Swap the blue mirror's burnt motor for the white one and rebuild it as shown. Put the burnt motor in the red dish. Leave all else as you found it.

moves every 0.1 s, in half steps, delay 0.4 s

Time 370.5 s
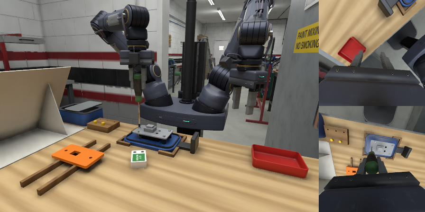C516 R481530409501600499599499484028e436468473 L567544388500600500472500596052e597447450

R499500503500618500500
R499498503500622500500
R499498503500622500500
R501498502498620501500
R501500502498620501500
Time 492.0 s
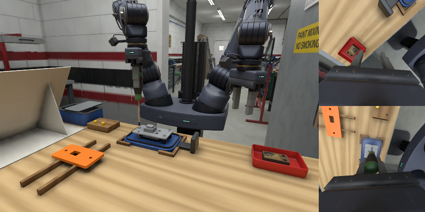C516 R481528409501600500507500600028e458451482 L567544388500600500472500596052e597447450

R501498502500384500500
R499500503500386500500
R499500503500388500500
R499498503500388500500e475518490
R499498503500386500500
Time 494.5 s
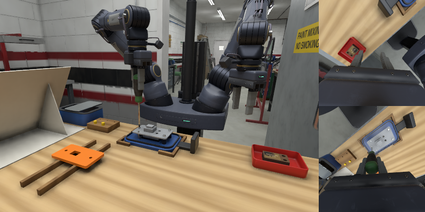C516 R481530409499600499552500414028e437466474 L567544389500600500472500596052e597447450

R500504504500616500500
R499504503500616500500
R499504503500618500500
R499504503500620500500
R499504503500618500500
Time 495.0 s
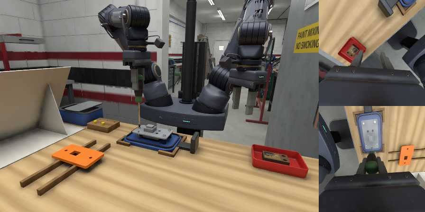C516 R481530409499600501449500414028e444460477 L567544388500600500472500596052e597447450

R501504502501618502500
R501504502501616502500e516492501
R499504503500618500500
R497504504499620498500
R500504504500620500500
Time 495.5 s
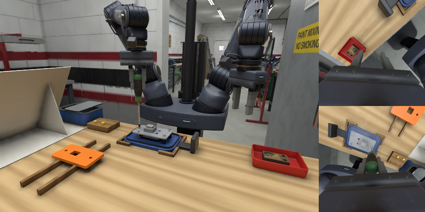C516 R481530409501600501400501505028e450456479 L567544388500600500472500596052e597447450

R501504502500616500500
R501504502500618500500
R499504503500618500500
R499504503500610500500
R499504503500572500500
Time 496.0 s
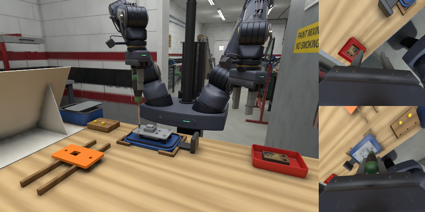C516 R481530409501600500457501590028e455453481 L567544388500600500472500596052e597447450

hold
R499504503500506500500
hold
R499502503500500500500
R500494504500490500500
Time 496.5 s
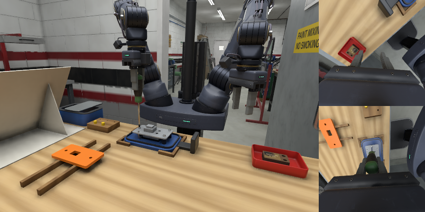C516 R481531409501600499547500588028e460450482 L567544388500600500472500596052e597447450

R500484504500472500500
R502484504500438500500e484506499
R501492502500404500500
R498498501500388500500
R501500502500386500500
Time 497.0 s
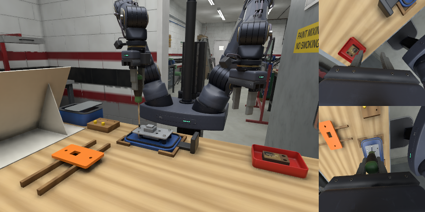C516 R481530409501600499546500589028e460450482 L567544388500600500472500596052e597447450

R501500502500386500500
R499498503500386500500
R499498503500386500500
R501500502500386500500e476514491
R501500502500386500500
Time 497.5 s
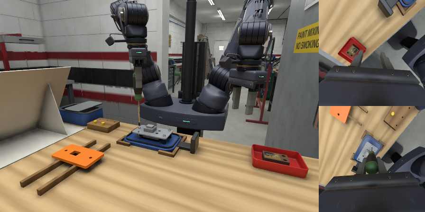C516 R481529409501600500465500594028e456452481 L567544388500600500472500596052e597447450

R499500503500386500500
R499498503500386500500
R500498504500386500500
R502498504500384500500
R501500502500384500500e474520488
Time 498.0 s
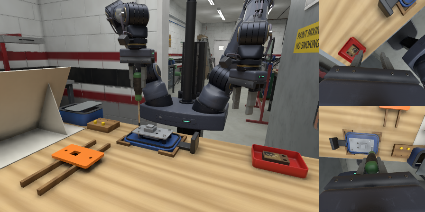C516 R481529409500600501401500514028e450455479 L567544388500600500472500596052e597447450

R500500500500388500500
R499500503500388500500
R499498503500384500500
R501498502500386500500e474524488
R501500502500384500500
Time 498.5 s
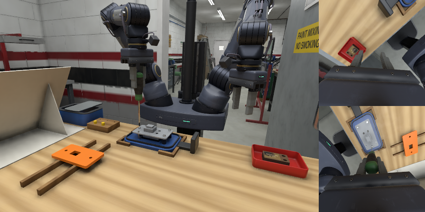C516 R481529409499600501441500419028e445459477 L567544388500600500472500596052e597447450

R501500502500386500500
R501498502500384500500
R501500502500392500500e473528486
R499508503500438500500
R499516503500494500500
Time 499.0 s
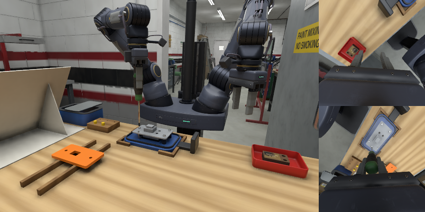C516 R481529409499600500541500409028e439465474 L567544388500600500472500596052e597447450

R502510504500552500500
R500504504500594500500
R500504504500614500500
R499504503500618500500e523480507
R501504502500620500500
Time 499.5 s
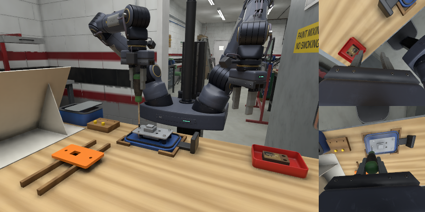C516 R481530409500600499589500454029e434470472 L567544388500600500472500596052e597446450

R501504502500618500500
R499504503500618500500
R499504503500616500500
R499504503500618500500
R499504503500618500500e520488504
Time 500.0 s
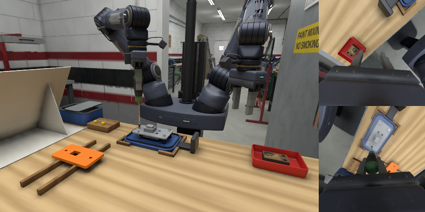C516 R481531409499600500512500401028e440463475 L567544388500600500472500596052e597447450

R499504503500618500500
R499504503500618500500
R501504502500618500500
R501504502500620500500
R499504503500616500500
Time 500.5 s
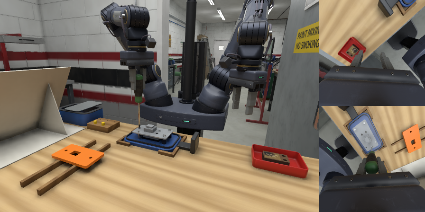C516 R481531409500600501418500443028e446458478 L567544388500600500472500596052e597447450

R499504503500616500500
R499504503500620500500e515492504
R499504503500618500500
R499504503500618500500
R501504502500618500500
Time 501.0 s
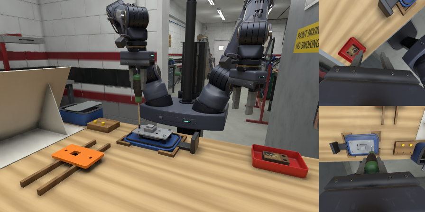C516 R481531409501600501411500545028e452454480 L567544388500600500472500596052e597447450

R501504502500620500500
R499504503500610500500
R500504504500570500500
R500504504500528500500
hold
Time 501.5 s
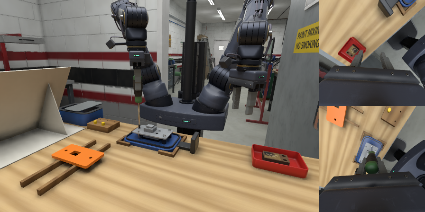C516 R481531409501600500499500600028e457452481 L567544388500600500472500596052e597447450

R499504503
R499502503500500500500
R499494503500490500500
R499484503500472500500
R499484503500438500500
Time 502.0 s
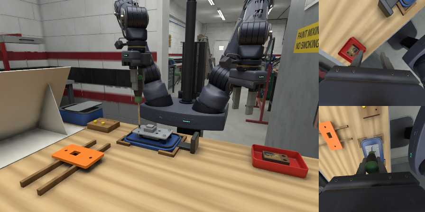C516 R481531409501600499549500587028e460450482 L567544388500600500472500596052e597447450

R502492504500404500500e480508494
R501498502500388500500
R498500501500388500500
R499500503500386500500
R502498504500386500500
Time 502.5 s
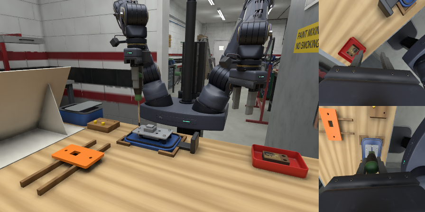C516 R481529409501600500517500599028e459451483 L567544388500600500472500596052e597447450

R502498504500386500500
R499500503500386500500
R499500503500384500500e475516490
R499500503500384500500
R499498503500386500500
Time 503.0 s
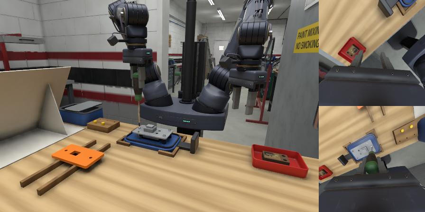C516 R481529409501600501423500563028e454453481 L567544388500600500472500596052e597447450

R501498502500384500500
R501500502500384500500
R499500503500388500500
R499498503500388500500e475518490
R501498502500384500500
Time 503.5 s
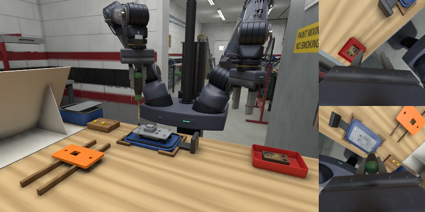C516 R481529409500600501408500461028e448457479 L567544388500600500472500596052e597447450

R501500502500386500500
R501500502500386500500
R501500502500388500500e473526489
R501498502500386500500
R499498503500386500500
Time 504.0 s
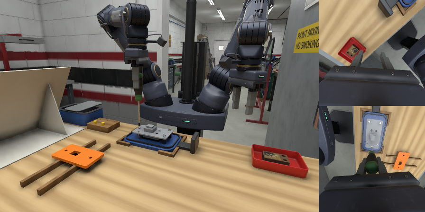C516 R481529409499600501490500400028e443461476 L567544388500600500472500596052e597447450

R501500502499394498500
R499508503500438500500
R499514503500494500500
R501512502500548500500
R499504503500586500500e515486504
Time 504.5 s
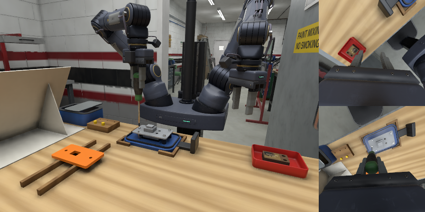C516 R481529409499600499582500443028e436467473 L567544388500600500472500596052e597447450

R501504502500602500500
R499504503500606500500
R499504503500608500500
R499504503500606500500
R501504502500608500500
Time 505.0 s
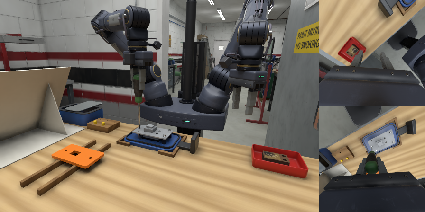C516 R481531409499600499565500424028e436467473 L567544389500600500472500596052e597447450

R501504502501608502500e519486502
R501504502500608500500
R499504503500606500500
R500504504500606500500
R499504503500602500500
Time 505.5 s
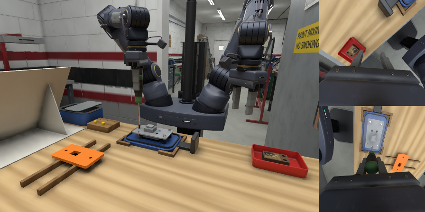C516 R481531409499600500473500404028e443461476 L567544388500600500472500596052e597447450

R499504503500566500500
hold
hold
hold
R499470503500494500500
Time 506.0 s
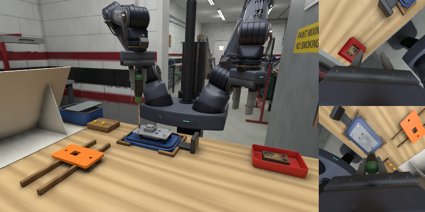C516 R481531409500600501407500462028e448457478 L567544388500600500472500596052e597447450

R504442503500478500500
R524448500500438500500e499504489
R544482495501402502500e495518467
R553498490500384500500e496522458
R556500491500380500500e497522457
